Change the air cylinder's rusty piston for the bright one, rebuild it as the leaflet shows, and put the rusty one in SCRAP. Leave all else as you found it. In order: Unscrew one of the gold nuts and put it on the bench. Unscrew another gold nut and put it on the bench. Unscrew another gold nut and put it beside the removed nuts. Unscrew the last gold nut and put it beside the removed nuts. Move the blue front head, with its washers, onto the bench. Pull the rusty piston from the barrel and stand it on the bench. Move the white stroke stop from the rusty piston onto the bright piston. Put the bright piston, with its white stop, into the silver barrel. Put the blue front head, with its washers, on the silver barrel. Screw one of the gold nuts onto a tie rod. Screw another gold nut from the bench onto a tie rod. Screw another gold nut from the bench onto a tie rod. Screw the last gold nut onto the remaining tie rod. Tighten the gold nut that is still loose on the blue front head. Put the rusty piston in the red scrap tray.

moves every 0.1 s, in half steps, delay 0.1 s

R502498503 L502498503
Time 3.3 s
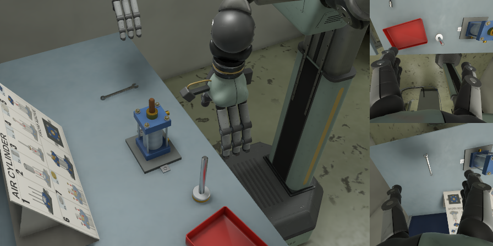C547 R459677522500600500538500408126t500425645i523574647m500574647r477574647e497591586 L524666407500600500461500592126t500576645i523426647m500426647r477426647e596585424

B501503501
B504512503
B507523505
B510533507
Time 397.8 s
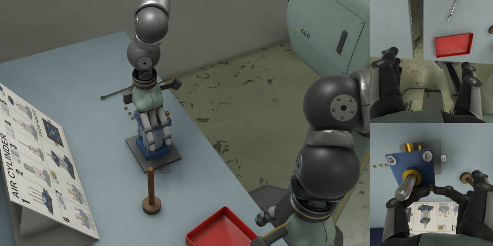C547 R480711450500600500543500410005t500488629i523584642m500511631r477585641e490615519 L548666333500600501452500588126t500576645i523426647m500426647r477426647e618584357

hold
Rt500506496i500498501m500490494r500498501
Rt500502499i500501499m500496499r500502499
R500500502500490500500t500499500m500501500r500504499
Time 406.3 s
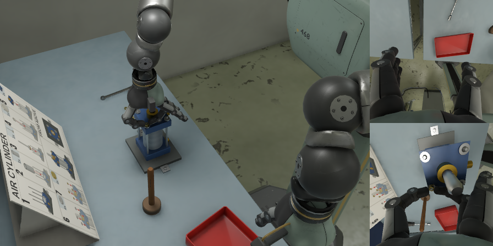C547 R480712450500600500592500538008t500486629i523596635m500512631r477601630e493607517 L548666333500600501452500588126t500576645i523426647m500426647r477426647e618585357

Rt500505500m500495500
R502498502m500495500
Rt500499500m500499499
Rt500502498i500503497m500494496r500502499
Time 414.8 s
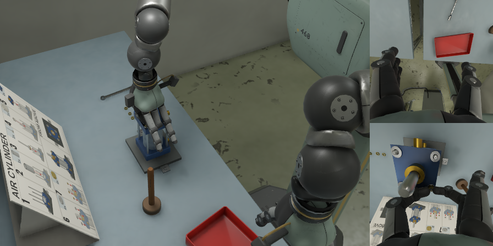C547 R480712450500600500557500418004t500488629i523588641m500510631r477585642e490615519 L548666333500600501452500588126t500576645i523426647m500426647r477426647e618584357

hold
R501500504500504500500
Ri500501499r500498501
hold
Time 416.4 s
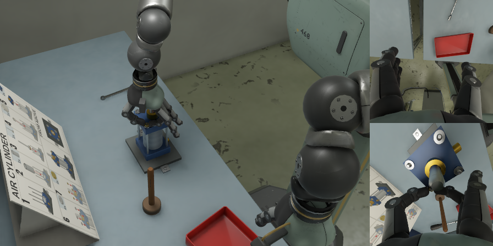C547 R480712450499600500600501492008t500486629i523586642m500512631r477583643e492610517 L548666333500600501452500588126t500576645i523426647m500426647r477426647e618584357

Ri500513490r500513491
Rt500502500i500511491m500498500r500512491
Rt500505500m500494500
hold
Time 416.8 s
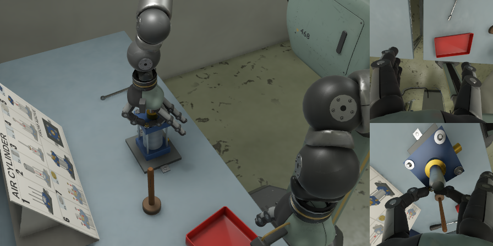C547 R480712450500600500600500492007t500487629i523599633m500512631r477600632e492610517 L548666333500600501452500588126t500576645i523426647m500426647r477426647e618584357

Rt500500499m500498499
Rt500502497i500500499m500494495r500499501
Ri500498502r500497503
R501500504500506500500t500504498i500497502m500494497r500496503
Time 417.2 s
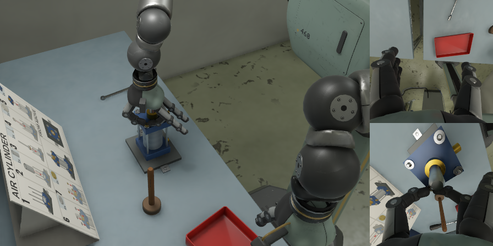C547 R480712450500600500600500492004t500488629i523600631m500510631r477602630e492610517 L548666333500600501452500588126t500576645i523426647m500426647r477426647e618584357

R499498504500538500500i500498502m500494497r500496503
R499498504500574500500t500505498i500498502m500493497r500496503
R501500504498588500500i500495504m500492496r500494505e493518503
R501500504498592500500t500505497i500496503m500491495r500494505
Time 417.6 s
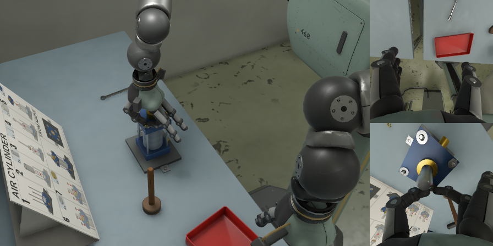C547 R480712450500600500590500456004t500488629i523598634m500510631r477597634e491612518 L548666333500600501452500588126t500576645i523426647m500426647r477426647e618584357

R502500502500592500500t500506496i500497502m500490494r500494504
R502500502500586500500i500499500m500489494r500498501
R502500502500552500500t500507496m500488493r500499501
R501500504500518500500i500501499r500495503
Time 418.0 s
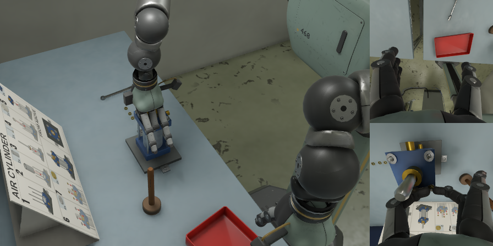C547 R480712450500600500545500411004t500488629i523589640m500510631r477591638e490616519 L548666333500600501452500588126t500576645i523426647m500426647r477426647e618584357

Rt500508495i500502499m500487492
Ri500502499r500497502
Rt500506497i500502499m500490495r500499501
Rt500502499i500499500m500496498r500501500
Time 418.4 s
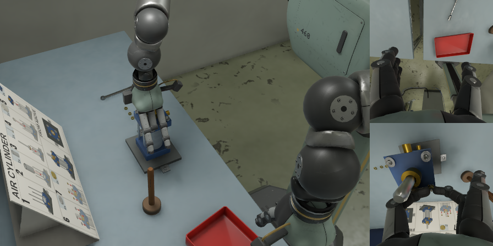C547 R480712450499600500542500409004t500489629i523589640m500510631r477587641e490617519 L548666333500600501452500588126t500576645i523426647m500426647r477426647e618584357

Rt500499500m500501500r500501499
hold
Rt500498500m500501500r500503498
R502498502t500498500m500502500r500504498
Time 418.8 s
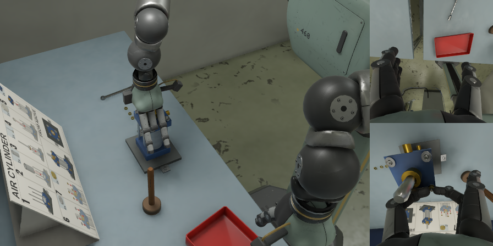C547 R480712450500600500542500409005t500488629i523583644m500511631r477585642e490617519 L548666333500600501452500588126t500576645i523426647m500426647r477426647e618584357

Rt500496500i500506496m500504500r500507496
Rt500497500r500502498
Ri500510493m500502500r500504497
Ri500514490r500507494
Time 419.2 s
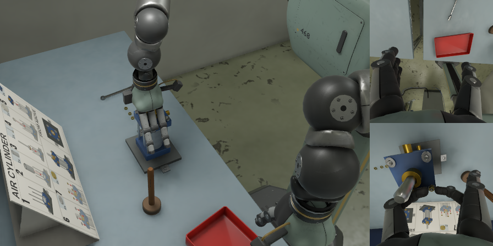C547 R480712450500600500542500409012t500485629i523583644m500514631r477589640e490617519 L548666333500600501452500588126t500576645i523426647m500426647r477426647e618584357

R502496502i500512492
R502482502i500515488m500499500r500508494e507478495
R501466504i500511491e513460497
R500450508i500507494r500506495e514456503
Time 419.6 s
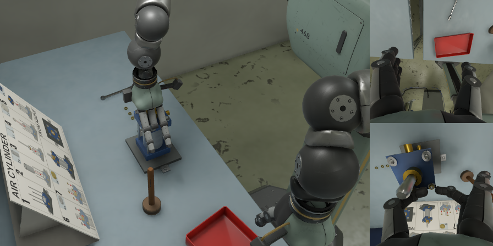C547 R480709450499600500543500410012t500484629i523596635m500514631r477593637e490615519 L548666333500600501452500588126t500576645i523426647m500426647r477426647e618584357

R499440516500498500500i500506495
R495444524500486500500r500504497e513460517
R492456529500472500500e517456516
R489466533500464500500e514464521
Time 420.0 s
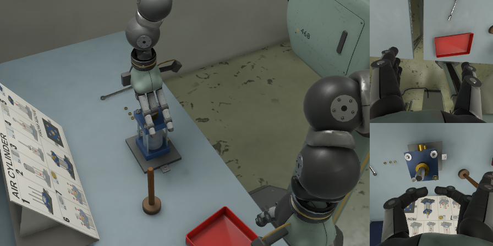C547 R479698453499600499549500413012t500484629i523601631m500514631r477596635e493605523 L548666333500600501452500588126t500576645i523426647m500426647r477426647e618584357

R488474538500464498500i500501499r500504497e509478526
R487480542500464498500r500504496
R485486546500464500500r500504496
R486492548500464502500
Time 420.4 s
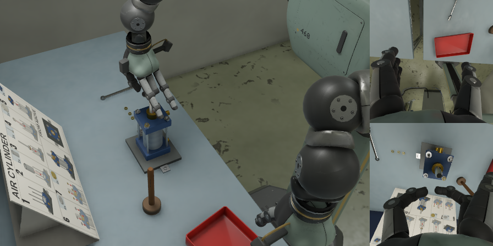C547 R476693461500600499571500430012t500484629i523601630m500514631r477600631e496599529 L548666333500600501452500588126t500576645i523426647m500426647r477426647e618584357

R486496548500464500500i500502498
R486498548500464500500
R484500548500464500500
R484500548502462500500
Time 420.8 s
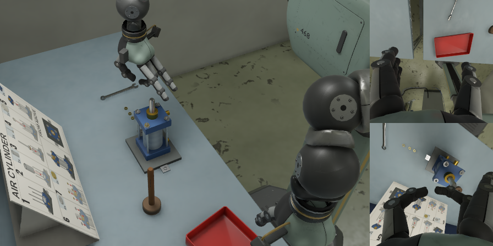C547 R473692472500600499588500452012t500484629i523601631m500514631r477603629e497598538 L548666333500600501452500588126t500576645i523426647m500426647r477426647e618584357

R486500546502464500500
R487502544500464502500
R486506546500464502500
R487512544500464500500
